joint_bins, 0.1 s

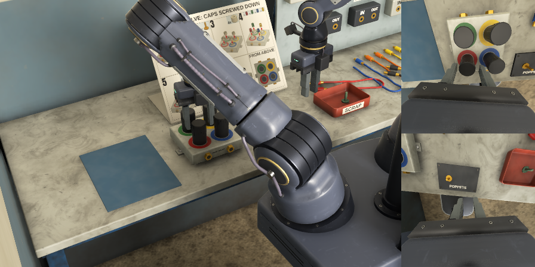R joints -29 30 -14 114 -18 44 21, 399 -118 154, 0 0 -100, 15 -99 0, 24. L joints 15 45 28 97 -50 56 -152, 490 173 106, 0 0 -100, -21 -98 0, 52. Torso joints 527. Base. Camera -525 679 860, 73 -37 -57, -48 -88 -5

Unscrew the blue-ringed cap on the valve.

128 128 128 128 128 128 128 55 122 130 130 126 128 131 127 122 128 128 128 128
